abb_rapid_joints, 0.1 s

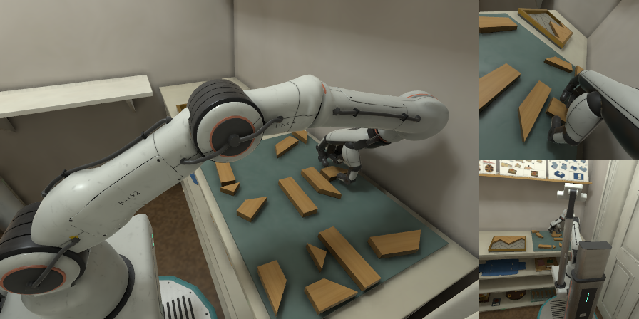R joints 6 53 50 7 99 -132, 754 64 859, 0 0 -100, 2 100 0, 27, tips 23 33 155, 23 100 156, 9 62 105, -14 57 94, -30 55 85. Torso joints 404. Base. Camera 272 -312 1326, 31 73 -61, 92 -39 0
MoveAbsJ [5.6,53.2,49.6,6.6,99.2,-131.8], vmax, fine, tool0;
g_MoveTo 26.8;
Set_thumb [23.3,32.7,154.6];
Set_index [23.4,100.0,156.2];
Set_middle [8.5,61.6,105.4];
Set_ring [-14.1,56.9,93.7];
Set_little [-30.1,55.5,84.9];
Set_torso [404.1];
Set_base [0.0,0.0,0.0];

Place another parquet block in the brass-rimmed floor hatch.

MoveAbsJ [5.6,53.1,49.7,6.7,99.1,-131.9], vmax, fine, tool0;
g_MoveTo 22.7;
Set_thumb [23.3,37.7,154.6];
Set_index [23.4,97.0,156.2];
Set_middle [8.3,62.0,105.0];
Set_ring [-14.2,56.8,93.7];
Set_little [-29.8,55.5,85.0];
Set_base [0.0,-0.1,0.0];
